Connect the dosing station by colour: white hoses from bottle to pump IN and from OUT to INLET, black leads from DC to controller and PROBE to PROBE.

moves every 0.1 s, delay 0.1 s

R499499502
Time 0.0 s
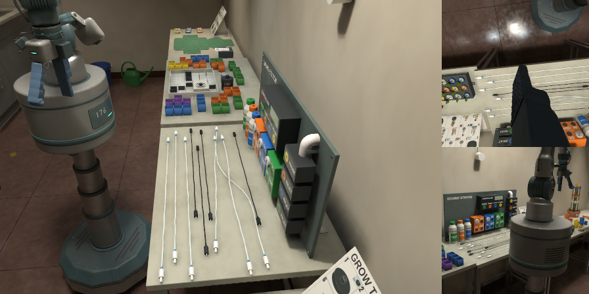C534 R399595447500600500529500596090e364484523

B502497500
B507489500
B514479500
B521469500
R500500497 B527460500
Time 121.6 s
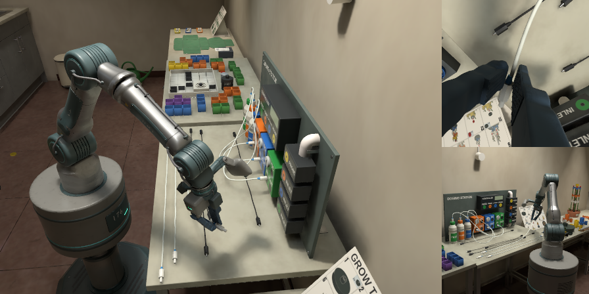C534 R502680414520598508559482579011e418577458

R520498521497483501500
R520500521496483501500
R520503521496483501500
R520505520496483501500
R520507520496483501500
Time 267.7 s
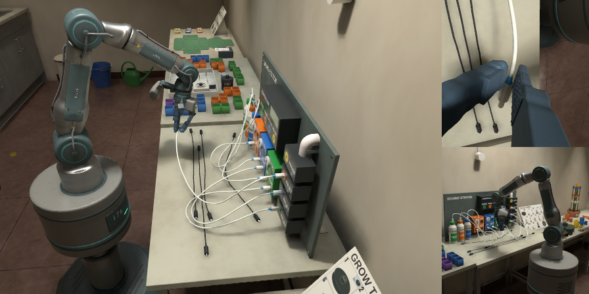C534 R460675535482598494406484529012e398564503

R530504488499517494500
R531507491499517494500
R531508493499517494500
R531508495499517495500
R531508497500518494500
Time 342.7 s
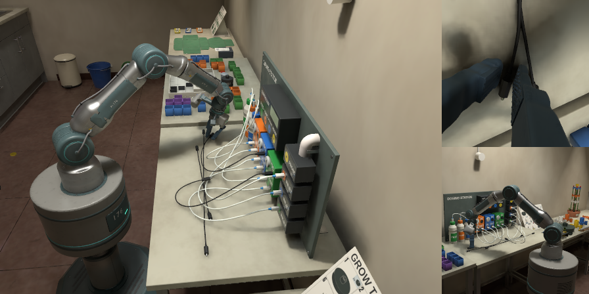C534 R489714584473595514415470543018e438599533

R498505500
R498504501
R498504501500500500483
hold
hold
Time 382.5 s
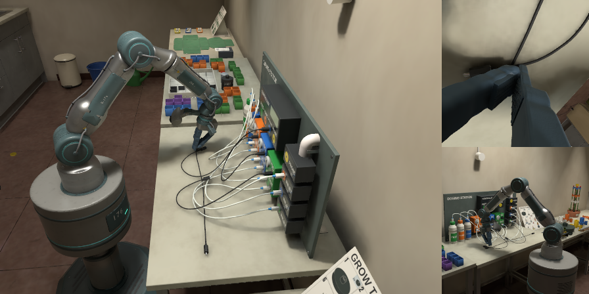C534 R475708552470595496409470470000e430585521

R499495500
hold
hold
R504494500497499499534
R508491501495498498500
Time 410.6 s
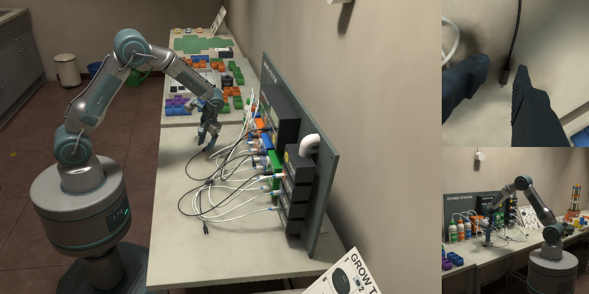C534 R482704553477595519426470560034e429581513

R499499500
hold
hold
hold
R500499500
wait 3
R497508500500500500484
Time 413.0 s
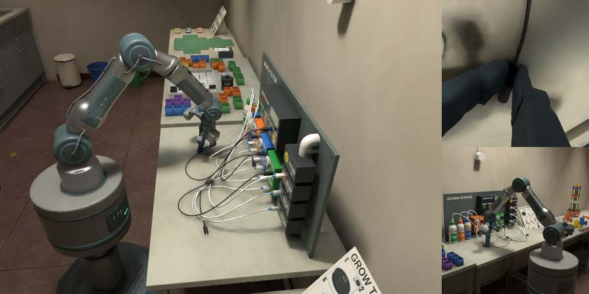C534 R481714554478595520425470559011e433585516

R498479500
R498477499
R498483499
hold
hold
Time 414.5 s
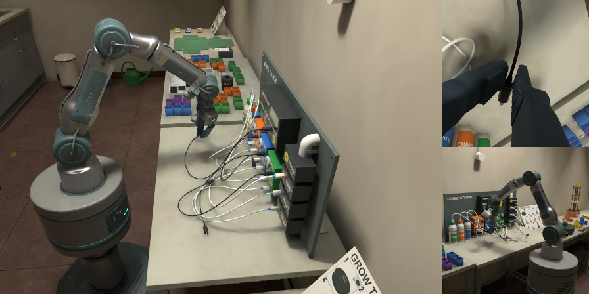C534 R483682544486597520437475574011e413570504

R517459475498511497500
R520461475497511497500
R524465474497511498500
R528467473497512497500
R531470473497512497500
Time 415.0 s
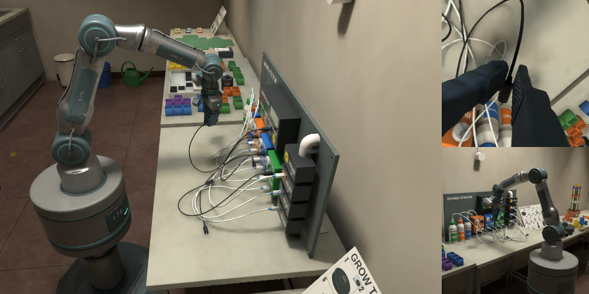C534 R493663531494598518452481586011e409567499

R532472473497512497500
R535475473497513497500
R536478472497513496500
R537482474497513496500
R537486476497512496500
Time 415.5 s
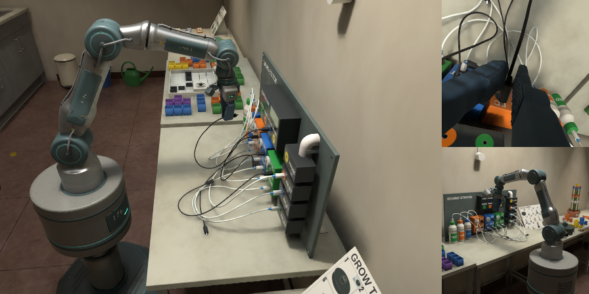C534 R511649516503599513473488596011e416570496

R533496483498509497500
R527505490498505498500
R520509496
R514509499
R507505500
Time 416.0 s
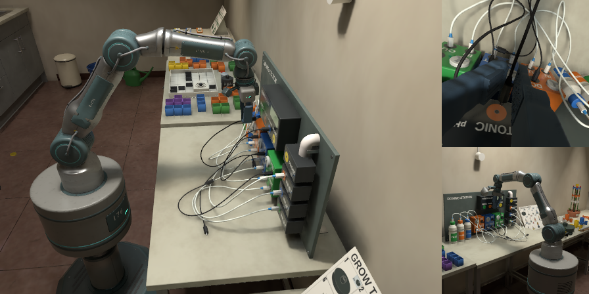C534 R528648508507599508487493599011e428577495

hold
hold
hold
hold
hold
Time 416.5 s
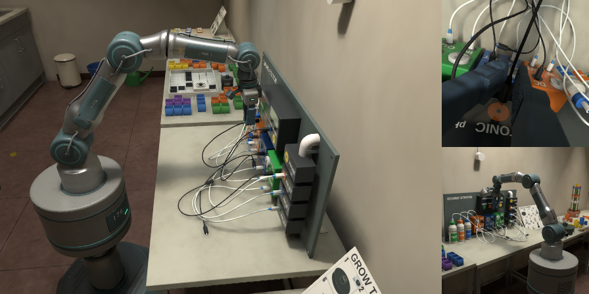C534 R530650508508599508487493599011e430579495

hold
hold
hold
R501498499
R503498500
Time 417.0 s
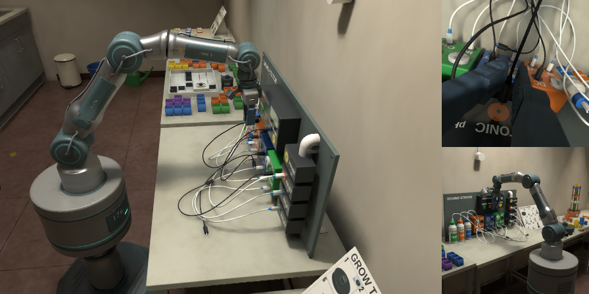C534 R530650508508599508487493599011e430579495

R504499500500501500500
R504499500
R504499500
R504498500
R504498500
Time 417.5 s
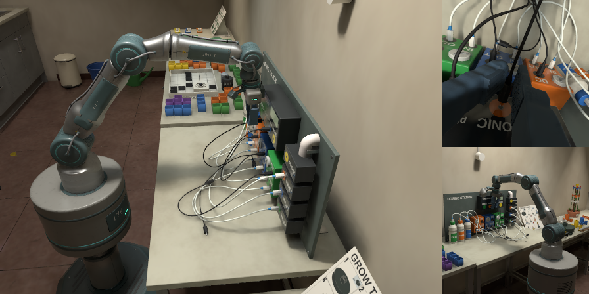C534 R533650508508599508487493599011e433581495

R503498500
R504498500
R505498500
hold
hold
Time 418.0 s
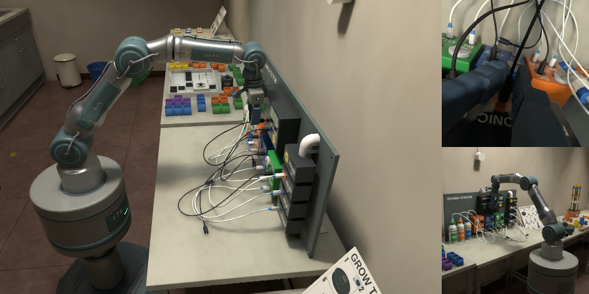C534 R535650508507599508488493599011e435583495

hold
hold
R501498499
R499499499501500499510
R498499499501500499507
R498498499500500499500
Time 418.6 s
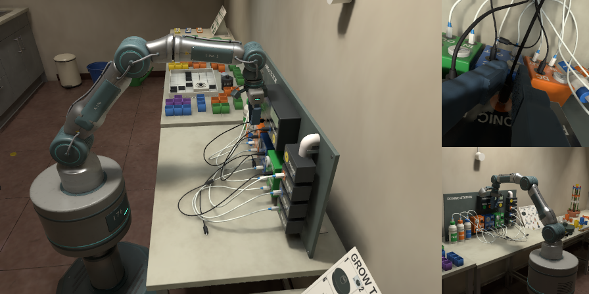C534 R535650508508599509487492599017e435583495

R498498499
R498499499500500499500
R494502499501498496500
R490505498501497493500
R492502496501498495500
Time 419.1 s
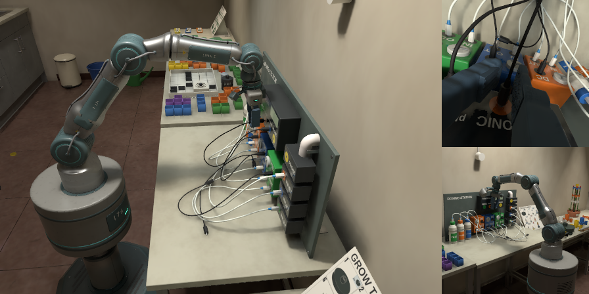C534 R534651508512599510485492599018e432580495

R498500495
hold
hold
hold
R498498499500500500482
hold
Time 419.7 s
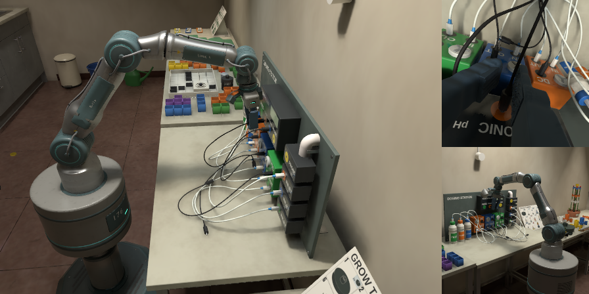C534 R533652507514598510484492598018e429578494

hold
hold
hold
hold
R500497499
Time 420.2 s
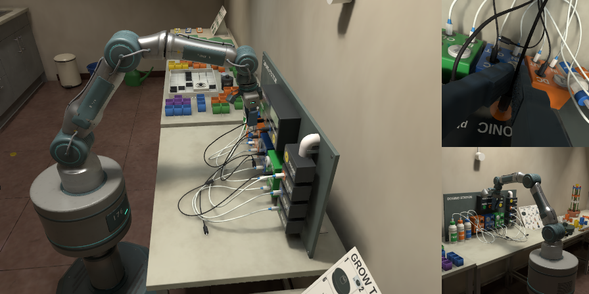C534 R533652507514598510483492598004e429578494

R504496499
R507495500
R510496500
R511496500
hold
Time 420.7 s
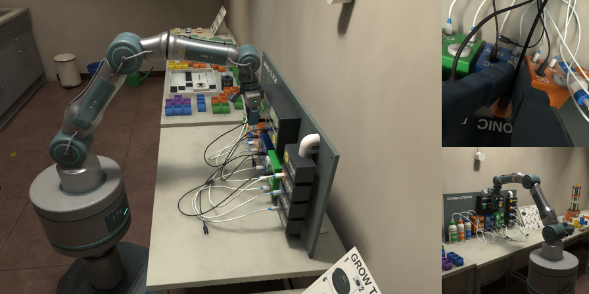C534 R534651507513599510483492598004e431579494

R505498499
R501498498
R499499498
hold
R499498498500501499500
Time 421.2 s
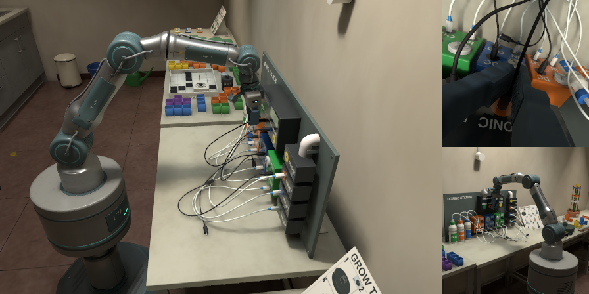C534 R534651507514598510483492598004e430579494

hold
hold
R499498498500501499513
hold
hold
R499498499500500500500
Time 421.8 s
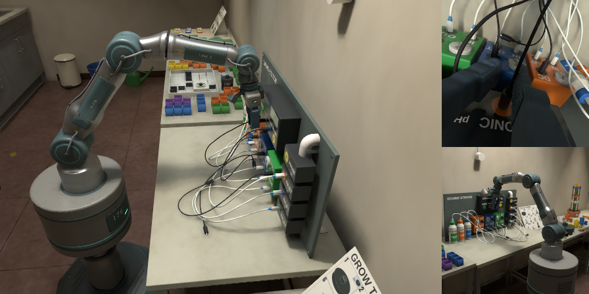C534 R534651507515598510484492598019e430578494

R499497499
R496490498
R492481497500500500515
R486478496
R479482494501499500500
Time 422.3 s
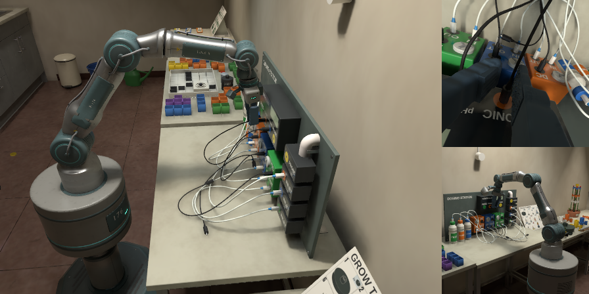C534 R532646506514598510483492598019e428577494

R468492491503497500500
R458502487504495501500
R453511484504495502500
R453519484505495502500
R457527484505495502500
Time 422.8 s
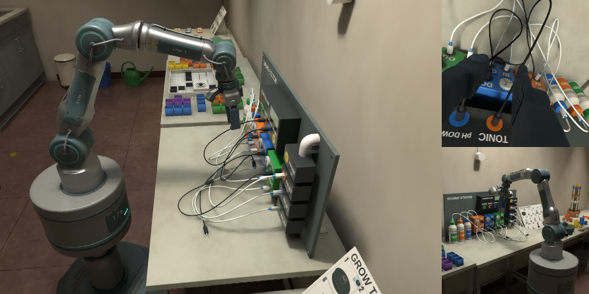C534 R512647501513598517477486596034e412568490

R462534484504495502500
R469540485504495502500
R474543486504495502500
R478546487504494501500
R482547489504494501500
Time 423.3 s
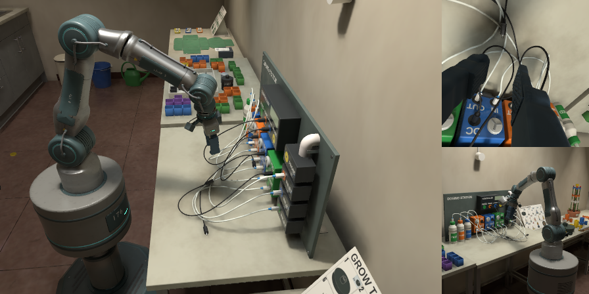C534 R494668494508596527468477592034e403565486

R486548491504495502500
R489547492504496502500
R492543496503497501500
R494537499
R497528502
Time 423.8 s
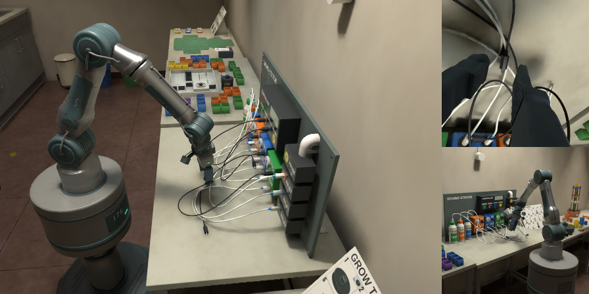C534 R488694490503594535461469587034e414570481

R498520502
R499510501
hold
R499499500
hold
R499500501500500500484
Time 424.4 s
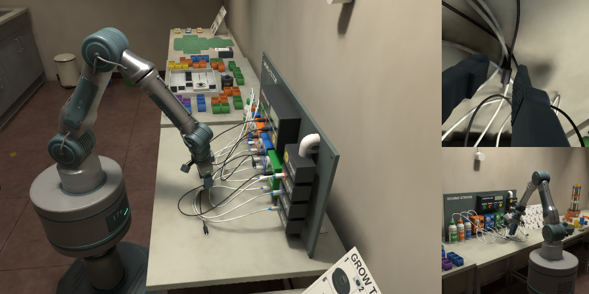C534 R488702491504594534461470587034e420572481

R499508502
R499515504
R499516505
R499513504
R499512504
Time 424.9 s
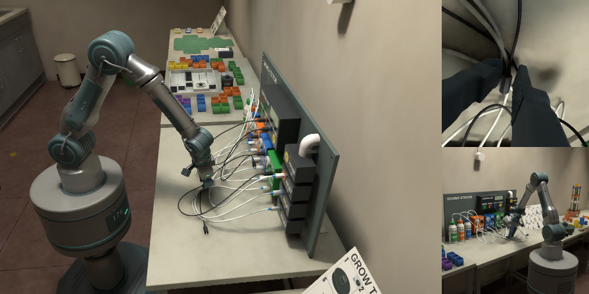C534 R488708493503594534461470587018e423575481

R499509504
R499505502
hold
hold
hold
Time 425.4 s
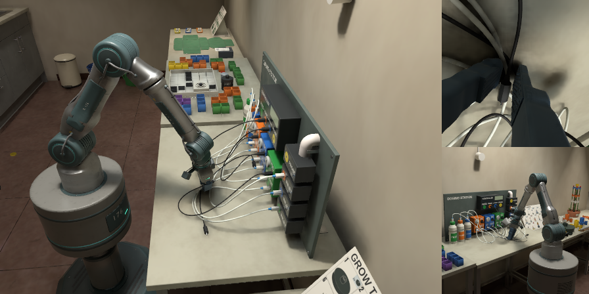C534 R488712494503594534461470587018e426576481

hold
R500500500
R501500499500500500482
R500500499
hold
R499499500
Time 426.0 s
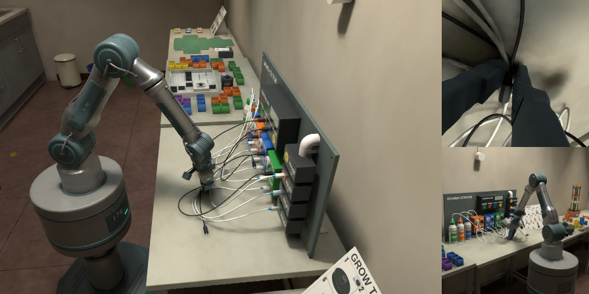C534 R488712493503594534461470587013e427577481

hold
hold
R499497500
R498489500
R496481500
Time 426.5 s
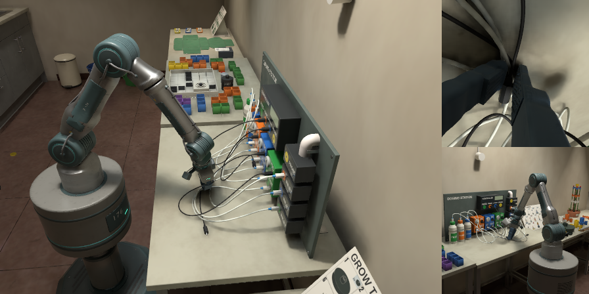C534 R488711493503594534461470587012e427577481

R495478499
R496481499
R497489499500500500500
R499495500
hold
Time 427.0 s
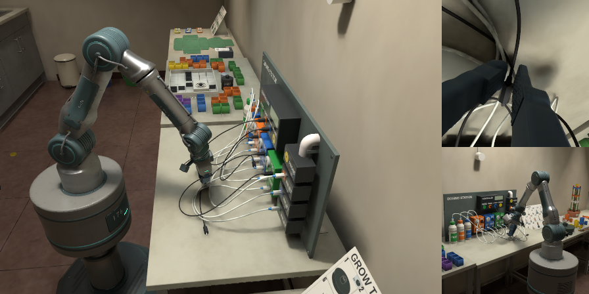C534 R487703493504594534461470587012e420572482

R499499500
R498498500
R497489500499499501500
R496477502497497503500
R496466503494495506500
R495458504492494507500
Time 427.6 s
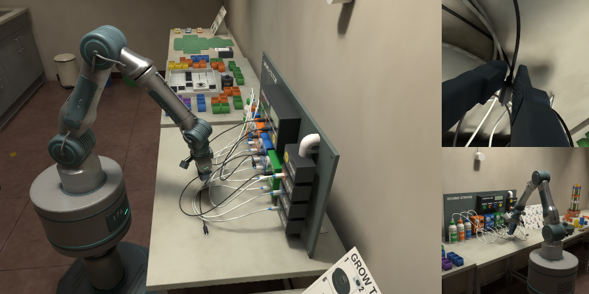C534 R486698494501595532460471587012e417571483

R497453505489495507500
R499450506487497507500
R503451509485498505500
R508453511483499503500
R512457513482501501500
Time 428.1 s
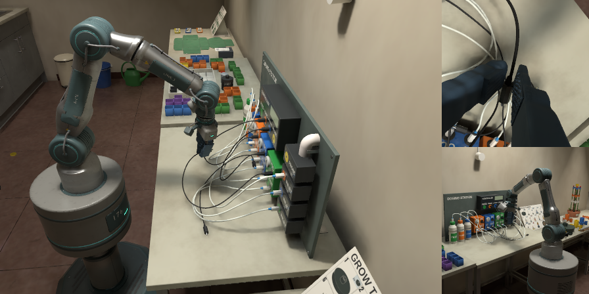C534 R486673497488599511456485589012e409567490

R516461514483503499500
R519467516483504497500
R522472517483504496500
R524478518484505494500
R526482518485505492500
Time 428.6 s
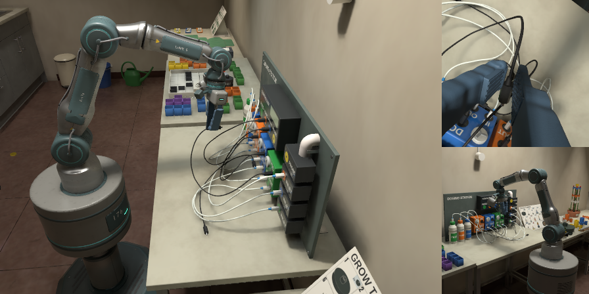C534 R496653505489597479462516591012e412569499

R526486517486506491500
R526488517487506490500
R526491516488507489500
R525494516489507488500
R523497514490506488500
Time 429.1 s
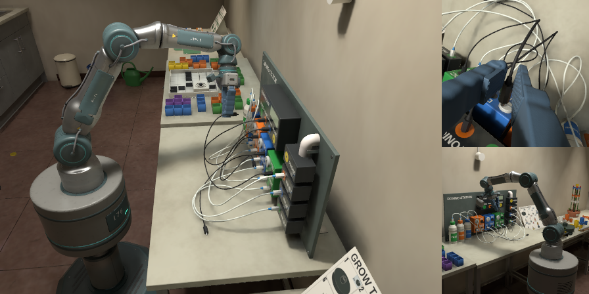C534 R511646514500589454478545587012e423576510

R522499512491505489500
R521502509494504493500
R521506508498502496500
R518508506
R513508503500500499500
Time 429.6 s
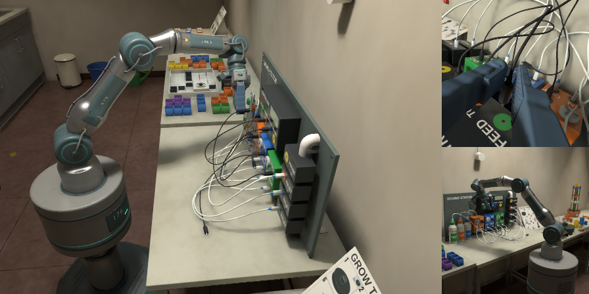C534 R526648521508581442494558581012e434588519

R507505501
hold
hold
hold
hold
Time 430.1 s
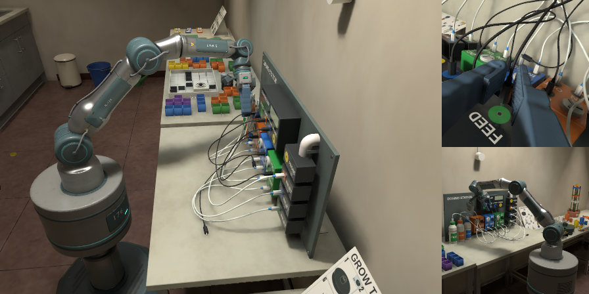C534 R529650521508581442494559581012e436590520

hold
hold
hold
hold
R501498500
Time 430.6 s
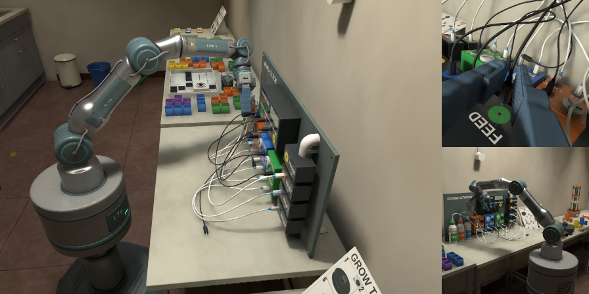C534 R529650521508581442494559581012e436590520

R504498500
R505498500
R504498500
R503498500
R503498500
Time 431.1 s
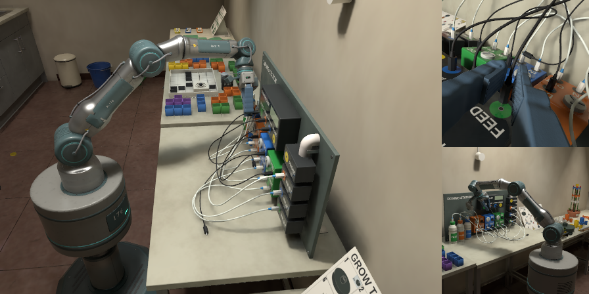C534 R531650522508581442494559581012e439593521

R503499500
R503499500
R503498499
R503498499
hold
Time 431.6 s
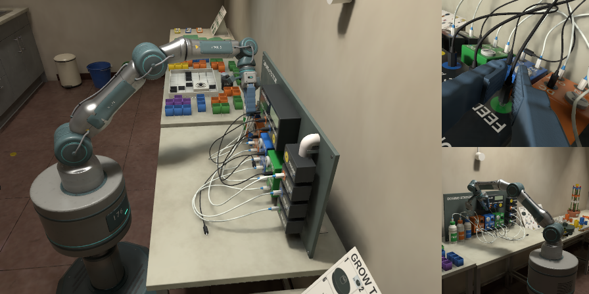C534 R533650522508581442494558581012e440595521

hold
R501499499
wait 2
R503498500
R506498500
R508498500
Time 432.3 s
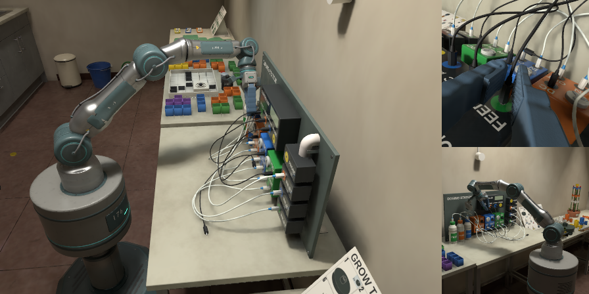C534 R534650522507581442494559581012e441596522

R508498500
R505498500
hold
R502499499
R499499499
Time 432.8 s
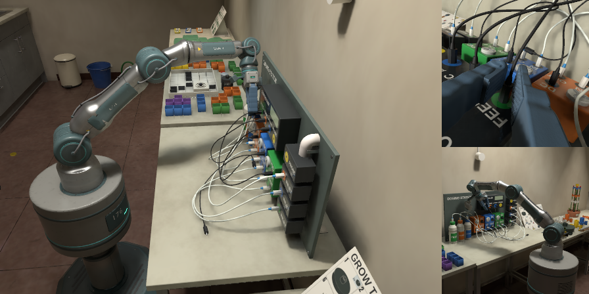C534 R535650522507581442494559581012e444599522

R498499498
hold
hold
hold
R499499499500500500510
R499499499500501500507
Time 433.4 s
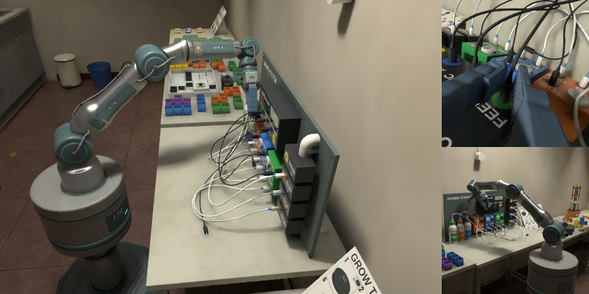C534 R535650522508581442494559581012e442596522

hold
hold
hold
R497496501
R496494504
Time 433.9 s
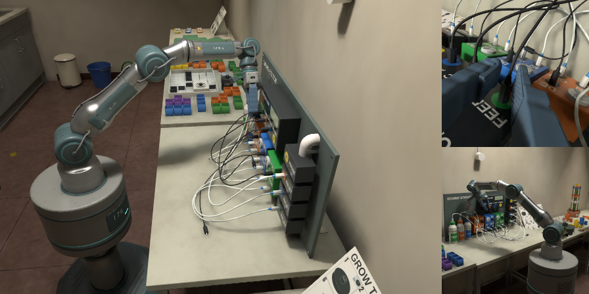C534 R535650522508581442494559581019e442597522

R494489508
R492484509500500500515
R484485502503501500500
R474490491506503500500
R464494479509506501500
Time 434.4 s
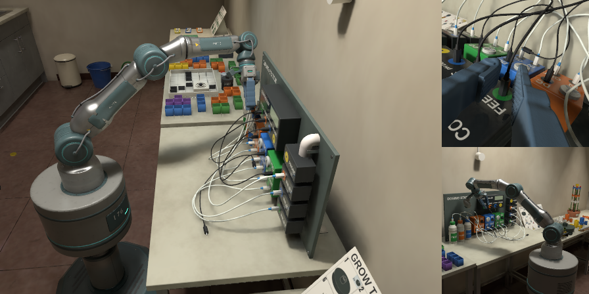C534 R531645526507582443495557582025e440594522

R459499473512508501500
R458502470513510500500
R459504468514512499500
R462506467514512499500
R465508465513513499500
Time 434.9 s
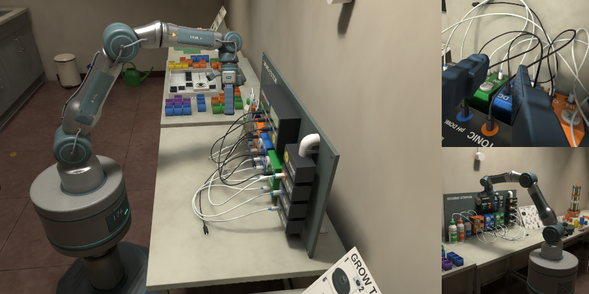C534 R510645512501592461509539592034e420574507

R470510464512514498500
R474511463512514497500
R478513464511514497500
R481514464510514496500
R486516464510514496500
